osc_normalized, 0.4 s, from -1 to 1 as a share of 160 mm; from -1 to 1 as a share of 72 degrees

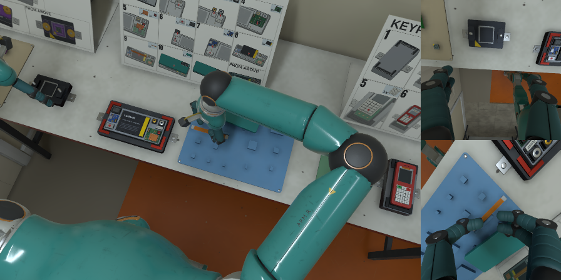R 464 -57 892, 0 11 -99, 69 72 8, 20, tips 0 -20 129, 12 17 131, -12 17 131. L 380 393 990, 1 -1 -100, 0 -100 1, 126, tips 0 75 145, 12 -74 147, -12 -74 147. Base. Camera 134 -175 1794, 31 10 -94, 29 -96 -1

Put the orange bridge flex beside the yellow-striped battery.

[0.004, 0.108, -0.028, -0.049, 0.036, -0.366, 0.80, 0.000, 0.020, -0.011, 0.000, -0.016, -0.006, 0.000, -0.016, -0.006, 0.000, 0.000, 0.000, 0.000, 0.000, 0.000, -1.00, 0.000, 0.000, 0.000, 0.000, 0.000, 0.000, 0.000, 0.000, 0.000, 0.000, 0.000, 0.000]
